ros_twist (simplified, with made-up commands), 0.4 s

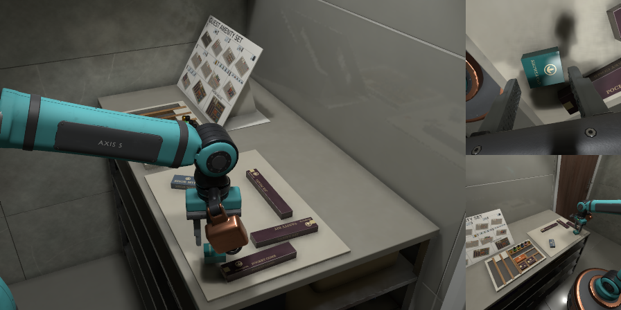R 502 3 62, 0 0 -100, 98 -21 0, 55. Camera 311 -718 744, 26 81 -53, 95 -31 1

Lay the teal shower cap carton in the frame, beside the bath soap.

twist: {linear: {x: 0.000, y: 0.002, z: -0.036}, angular: {x: 0.00, y: 0.00, z: 0.00}}
gripper: {position: 0.055}
